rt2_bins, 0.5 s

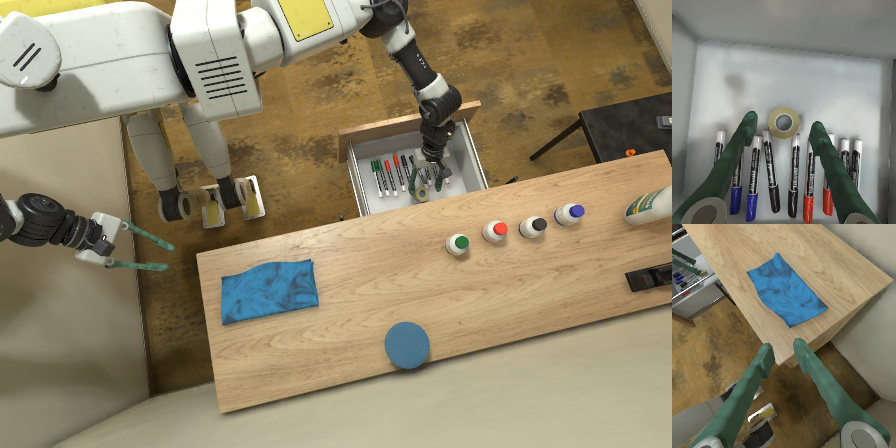R 430 35 395, 29 54 -79, 88 -47 0, 28. L 315 775 63, 40 -4 -91, -8 -100 0, 74. Camera 629 394 1238, -21 5 -98, 22 97 0

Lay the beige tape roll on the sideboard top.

0 128 128 128 128 128 128 198 135 127 101 128 128 128 102
